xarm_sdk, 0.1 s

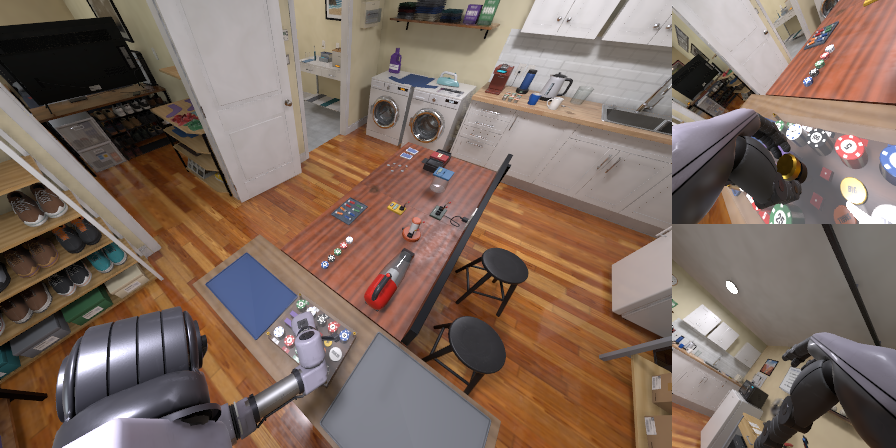R 317 -250 429, 88 0 -47, 47 0 88, 96, tips 15 -12 123, 26 105 124, 5 106 125, -16 106 122, -40 102 103. L 252 341 118, 0 0 -100, -18 -98 0, 40, tips 15 -19 124, 23 -75 125, 5 -74 125, -11 -40 66, -27 -37 59. Base. Head 59 48. Camera 200 68 998, 34 57 -75, 86 -51 0
right.set_servo_cartesian([317.5, -250.3, 428.7, 118.2, 0.0, 89.9])
right.set_gripper_position(850)
right.move_thumb(15.0, -12.1, 123.1)
right.move_index(25.9, 105.4, 124.4)
right.move_middle(5.0, 106.4, 125.3)
right.move_ring(-16.1, 106.2, 121.7)
right.move_little(-39.7, 102.0, 103.2)
left.set_servo_cartesian([252.5, 341.0, 117.8, -179.9, 0.1, -10.2])
left.set_gripper_position(357)
left.move_thumb(15.1, -19.0, 124.1)
left.move_index(23.0, -74.5, 125.2)
left.move_middle(5.0, -74.1, 125.1)
left.move_ring(-11.3, -39.9, 66.0)
left.move_little(-27.0, -37.4, 59.1)
base.move(0.0, 0.0, 0.0)
head.move(59.2, 48.2)

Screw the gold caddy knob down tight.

right.move_thumb(15.0, -12.0, 123.1)
right.move_ring(-16.1, 106.2, 121.8)
left.set_servo_cartesian([252.6, 341.1, 118.0, -179.9, 0.2, -10.2])
left.set_gripper_position(289)
left.move_thumb(15.1, -22.7, 124.1)
left.move_index(23.0, -70.5, 125.2)
left.move_middle(5.0, -69.1, 125.1)
left.move_ring(-11.3, -39.9, 66.1)
left.move_little(-27.3, -37.3, 59.2)
base.move(0.0, -0.1, 0.0)
head.move(59.1, 48.2)
